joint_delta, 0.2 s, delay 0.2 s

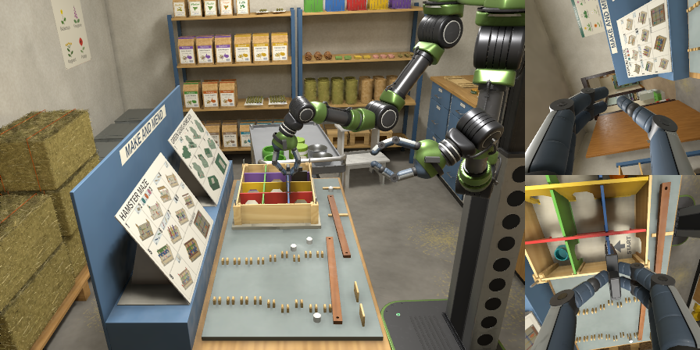R joints -24 35 74 -15 -77 -155, 668 13 1081, -8 0 -100, -100 4 8, 8, tips 0 -12 145, 12 14 146, -12 13 146. L joints 60 8 131 40 -99 -57, 478 510 1322, 99 -16 0, 5 33 -94, 12, tips 0 15 145, 12 -14 147, -12 -14 147. Torso joints 781. Base. Camera 734 1461 1710, 2 -91 -40, -100 0 -4

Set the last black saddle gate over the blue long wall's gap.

R502493475501532502492t500522489i500479490m500480491 L500500500500500500501t500499500i500500500m500500500 B500500500
